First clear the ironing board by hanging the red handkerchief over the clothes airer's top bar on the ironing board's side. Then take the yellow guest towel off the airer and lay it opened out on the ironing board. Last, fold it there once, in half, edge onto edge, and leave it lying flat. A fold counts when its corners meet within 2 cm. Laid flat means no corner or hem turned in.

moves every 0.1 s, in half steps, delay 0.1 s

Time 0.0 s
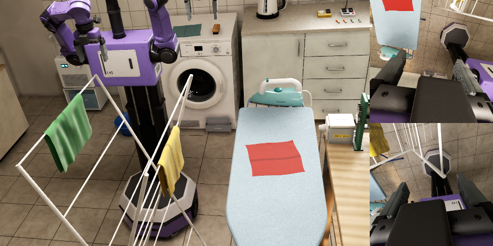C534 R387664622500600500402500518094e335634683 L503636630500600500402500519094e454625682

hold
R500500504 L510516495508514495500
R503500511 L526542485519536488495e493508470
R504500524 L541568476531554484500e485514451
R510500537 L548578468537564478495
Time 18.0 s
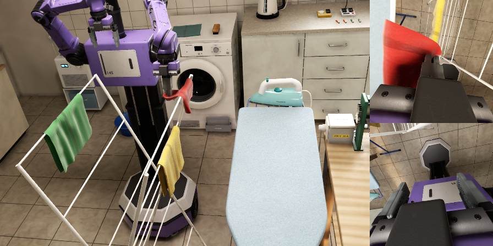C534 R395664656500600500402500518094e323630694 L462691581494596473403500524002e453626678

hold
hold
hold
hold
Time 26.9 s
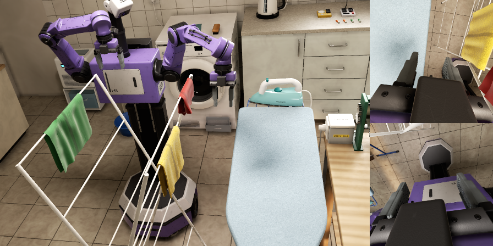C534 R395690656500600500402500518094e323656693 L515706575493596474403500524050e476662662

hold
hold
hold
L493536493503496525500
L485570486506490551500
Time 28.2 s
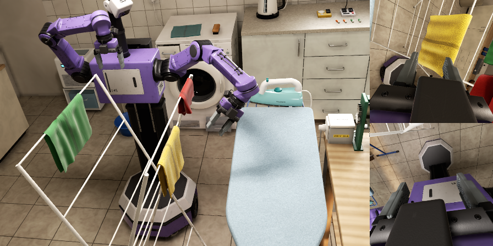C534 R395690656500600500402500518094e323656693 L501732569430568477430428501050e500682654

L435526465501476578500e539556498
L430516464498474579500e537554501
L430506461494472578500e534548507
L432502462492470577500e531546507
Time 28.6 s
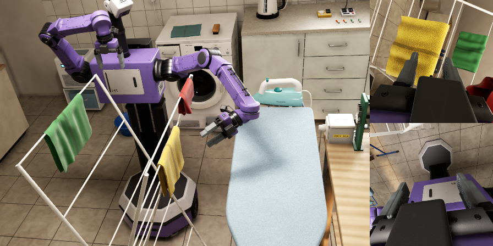C534 R395690656500600500402500518094e323656693 L491737563411531467469405492050e507692653

L433500464493468576500e529546506
L437500468496466575500e526546507
L441506473499464574500e523550505
L449514480504462573500e521554501
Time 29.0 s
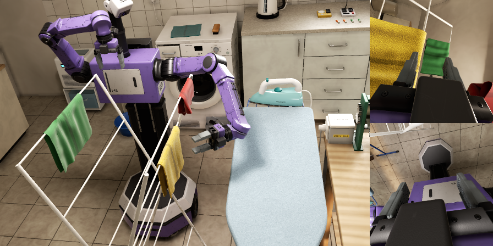C534 R395690656500600500402500518094e323656693 L480738557414490451515401494050e511700654

L462530489508460571500
L475550499512460568500
L494580513515458563500
L508608529518462555500
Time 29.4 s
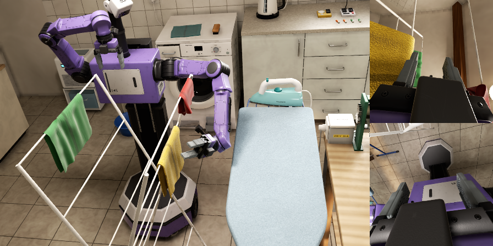C534 R395690656500600500402500518094e323656693 L473742554438460433555416499050e515709655

L517628545515472537500
L515636559511486521500
L503634572502506504500e482560480
L486630583500524493500
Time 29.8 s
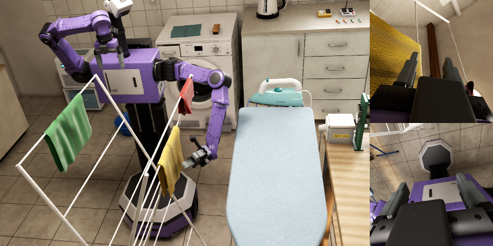C534 R395690656500600500402500518094e323656693 L475761561463453420574433505050e515722654

L467626592499542483500
L459616592501550479500
L467582569501540484500
L481542538
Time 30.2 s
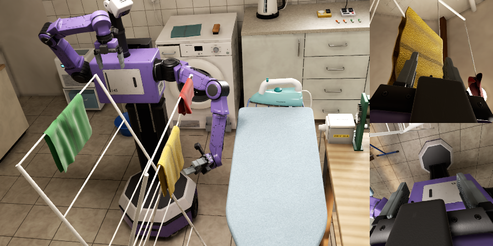C534 R395690656500600500402500518094e323656693 L471783575446456428569428492050e512731650

L493512512500508496500
hold
hold
L494500494
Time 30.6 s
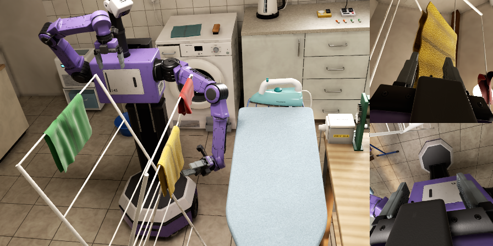C534 R395690656500600500402500518094e323656693 L469788580437459434565425485050e510734650

L486500489
L479498485
L477492488
L482480491
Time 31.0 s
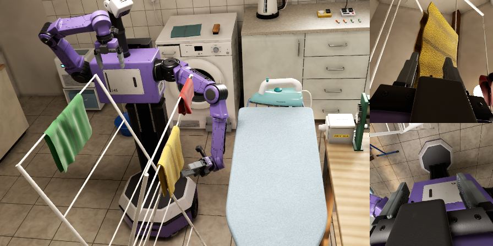C534 R395690656500600500402500518094e323656693 L467788579437459434565425484050e509734648

L484468495
L483466497
L477472500
L468482502
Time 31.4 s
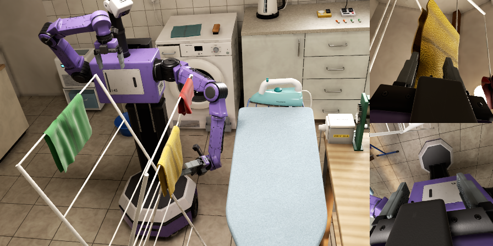C534 R395690656500600500402500518094e323656693 L464784577437459434565425484050e510731648

L466492505e492490490
L475498503
hold
L496500500
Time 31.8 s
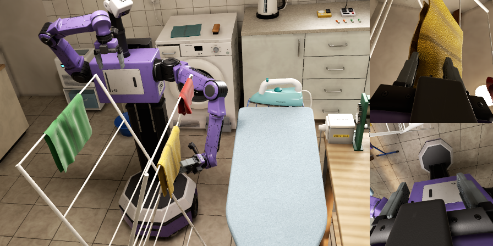C534 R395690656500600500402500518094e323656693 L459782578437459434565425484050e509729647

L499500502500500500490
L499500502500500500490
L500500500500500500490
L500500500500500500490
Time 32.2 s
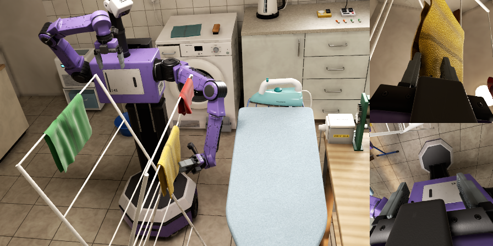C534 R395690656500600500402500518094e323656693 L458782578437459434565425484040e509729647

L500500500500500500490
L500498500500500500490
L500498500500500500490
L500498500500500500490
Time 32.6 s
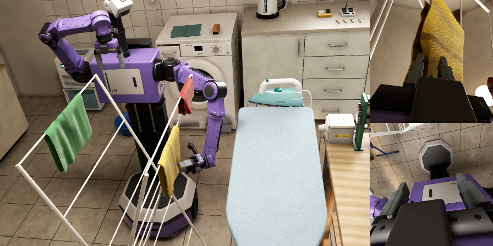C534 R395690656500600500402500518094e323656693 L458782578437459434565425484030e509729647

L500500500500500500490
L500500500500500500490
L500500500500500500495
L500500500500500500495
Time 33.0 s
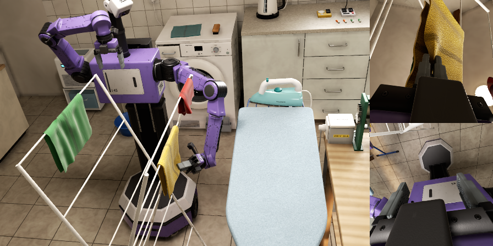C534 R395690656500600500402500518094e323656693 L459782578437459434565425484010e509729647

hold
hold
hold
hold
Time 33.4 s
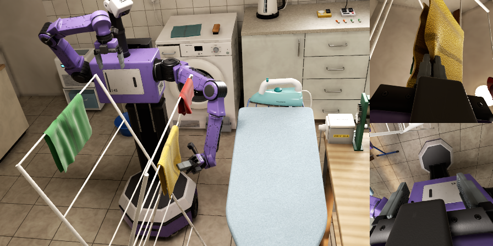C534 R395690656500600500402500518094e323656693 L459782578437459434565425484008e509729647

hold
hold
hold
hold
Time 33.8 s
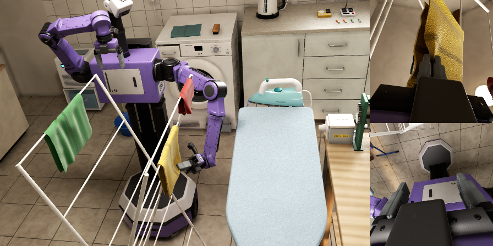C534 R395690656500600500402500518094e323656693 L459782578437459434565425484008e509729647

hold
hold
L501494498495498478500
L501490494491494457500
Re500502500 L504484490486492439500e503422502
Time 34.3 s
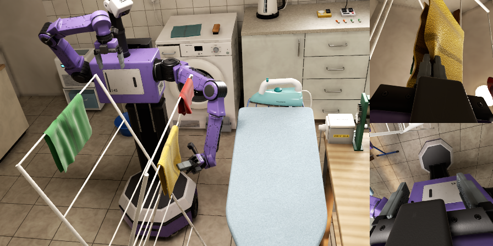C534 R395690656500600500402500518094e323656693 L458782578436460434563424485008e509728647

L504484493486492435500e497412501
L509482494487492433500
L515480491489494434500
L533476488490496433500
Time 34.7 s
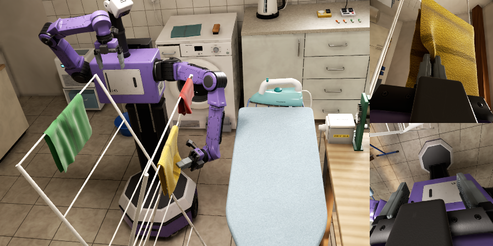C534 R395690656500600500402500518094e323656693 L459779576428479433533406494008e509715648

L552470485488498432500e468396506
L575460481487498433500e461396509
L590452476487500438500e457406509
L601446470488500443500e460420511
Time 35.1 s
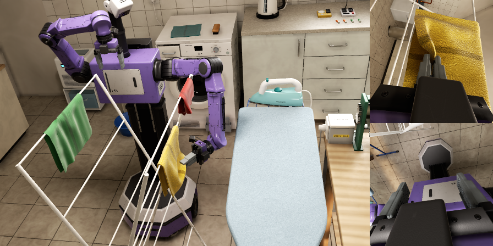C534 R395690656500600500402500518094e323656693 L467775574426504432494400500008e505697649

L602442469490502447500e460434511
L600438468491502450500e461444509
L598436467492504453500e464454506
L598438467491504457500e476472501
